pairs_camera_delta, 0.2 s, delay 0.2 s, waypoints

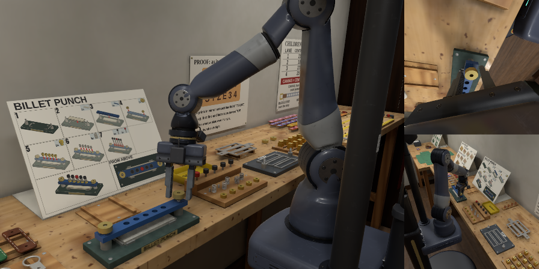R -55 141 807, -7 100 3, 98 8 -19, 38. Base. Camera 413, 3 -97 -26

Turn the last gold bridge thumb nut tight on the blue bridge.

position x=+0 y=+0 z=-1 rotation rx=+12.0 ry=+0.9 rz=-2.1 | base forward=+0 left=+0 turn_left=+0.0
